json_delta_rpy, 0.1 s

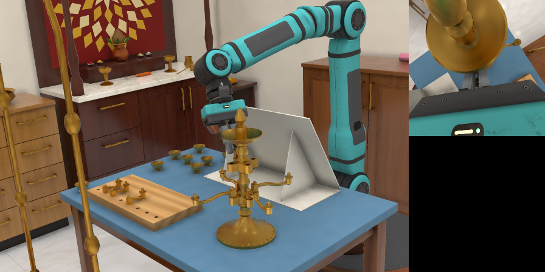R 585 304 223, -4 48 -88, 100 6 -1, 8. Base. Camera 1002 1486 642, -27 -92 -29, -95 30 -7

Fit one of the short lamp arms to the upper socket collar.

{"arm": {"grip": 0.21}}
